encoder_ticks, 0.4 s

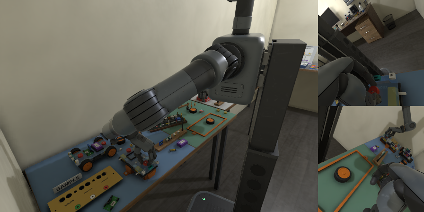R joints -41 54 19 127 93 -79 -80, 267 -369 122, 0 1 -100, 12 99 1, 31, tips 17 14 109, 27 79 110, 6 44 75, -13 40 67. L joints 34 73 -68 90 -80 85 33, 337 309 67, 0 -1 -100, 97 26 0, 13, tips 21 -31 123, 25 -63 124, 6 -59 123, -13 -41 59. Torso joints 787. Base. Camera -37 802 632, 46 -78 -42, -87 -49 -4
1578,2657,2267,3496,3111,1151,1137,31,17,14,109,27,79,110,6,44,75,-13,40,67,2433,2878,1274,3076,1135,3018,2428,13,21,-31,123,25,-63,124,6,-59,123,-13,-41,59,787,0,0,2048

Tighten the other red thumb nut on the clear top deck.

1578,2657,2267,3495,3111,1151,1136,31,17,13,109,27,79,111,6,44,75,-13,40,67,2448,2871,1259,3082,1112,3027,2413,0,24,-79,94,23,-35,111,6,-39,111,-13,-42,57,788,0,0,2048
